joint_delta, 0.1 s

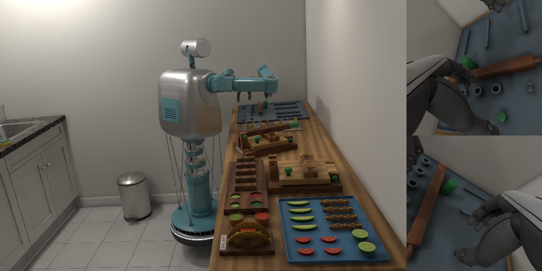R joints 86 48 -74 104 -117 69 -143, 565 -191 148, 0 0 -100, 94 33 0, 42, tips 15 18 124, 24 75 125, 7 75 125. L joints 71 13 -64 103 35 -95 56, 509 -10 118, -2 1 -100, -97 26 2, 81, tips 15 0 125, 23 -93 126, 6 -98 125. Torso joints 298. Base. Camera -1403 -1821 734, 60 73 -31, 74 -66 -11

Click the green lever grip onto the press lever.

R500500500500500500500501t500499500i500500500m500499500 L513474497346562669299484t500491500i501509500m501512500
